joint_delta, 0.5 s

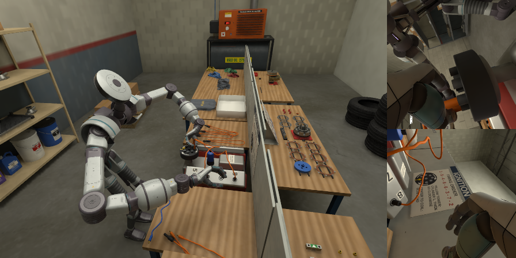R joints 86 65 -73 106 -22 -7 52, 839 -256 238, 88 5 -48, 22 84 49, 35, tips 21 30 153, 34 85 154, 9 85 154. L joints 115 67 -120 105 1 59 -15, 591 170 166, 46 -86 -24, 86 50 -12, 6, tips 18 -47 152, 32 -72 155, 8 -73 156. Torso joints 459. Base. Camera 875 -1160 1148, -18 84 -52, 98 18 -4

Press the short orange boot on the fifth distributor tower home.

R504497497495502502500501t500500500i500500500m500500500 L462494519479525520446494t510454475i497528487m499528485 B500500500
